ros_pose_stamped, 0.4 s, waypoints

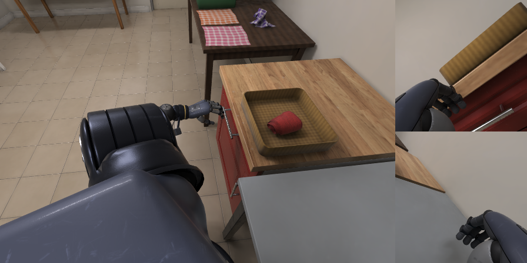R 437 -291 912, 42 14 -90, 85 28 44, 39, tips 15 20 124, 21 74 125, 4 74 125, -12 75 122, -28 77 109. L 414 504 745, 67 -21 -71, -68 21 -70, 39, tips 15 -20 124, 21 -74 126, 4 -74 125, -13 -74 122, -28 -76 109. Base. Head 62 52. Camera 85 66 1348, 29 54 -79, 88 -47 0
right_pose: {position: {x: 0.4369, y: -0.2908, z: 0.9120}, orientation: {x: 0.572, y: 0.788, z: 0.183, w: 0.133}}
right_gripper: {position: 0.0395}
right_thumb: {thumb_x: 0.0148, thumb_y: 0.0197, thumb_z: 0.1243}
right_index: {index_x: 0.0212, index_y: 0.0742, index_z: 0.1252}
right_middle: {middle_x: 0.0039, middle_y: 0.0743, middle_z: 0.1252}
right_ring: {ring_x: -0.0124, ring_y: 0.0747, ring_z: 0.1218}
right_little: {little_x: -0.0277, little_y: 0.0765, little_z: 0.1095}
left_pose: {position: {x: 0.4135, y: 0.5041, z: 0.7454}, orientation: {x: -0.548, y: 0.746, z: -0.305, w: 0.225}}
left_gripper: {position: 0.0385}
left_thumb: {thumb_x: 0.0146, thumb_y: -0.0201, thumb_z: 0.1242}
left_index: {index_x: 0.0212, index_y: -0.0736, index_z: 0.1256}
left_middle: {middle_x: 0.0041, middle_y: -0.0737, middle_z: 0.1252}
left_ring: {ring_x: -0.0125, ring_y: -0.0741, ring_z: 0.1221}
left_little: {little_x: -0.0275, little_y: -0.0764, little_z: 0.1095}
base: {forward: 0.0000, left: 0.0000, turn_left: 0.000}
head: {pan: 1.082, tilt: 0.907}

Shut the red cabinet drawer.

right_pose: {position: {x: 0.4368, y: -0.2908, z: 0.9121}, orientation: {x: 0.572, y: 0.788, z: 0.183, w: 0.133}}
right_thumb: {thumb_x: 0.0149, thumb_y: 0.0195, thumb_z: 0.1243}
right_index: {index_x: 0.0212, index_y: 0.0742, index_z: 0.1251}
right_middle: {middle_x: 0.0040, middle_y: 0.0743, middle_z: 0.1251}
right_ring: {ring_x: -0.0124, ring_y: 0.0748, ring_z: 0.1217}
right_little: {little_x: -0.0277, little_y: 0.0767, little_z: 0.1094}
left_pose: {position: {x: 0.3694, y: 0.4990, z: 0.7897}, orientation: {x: -0.561, y: 0.761, z: -0.263, w: 0.194}}
left_gripper: {position: 0.0458}
left_thumb: {thumb_x: 0.0146, thumb_y: -0.0165, thumb_z: 0.1242}
left_index: {index_x: 0.0212, index_y: -0.0772, index_z: 0.1256}
left_middle: {middle_x: 0.0041, middle_y: -0.0774, middle_z: 0.1252}
left_ring: {ring_x: -0.0126, ring_y: -0.0778, ring_z: 0.1211}
left_little: {little_x: -0.0275, little_y: -0.0801, little_z: 0.1095}
head: {pan: 1.079, tilt: 0.906}
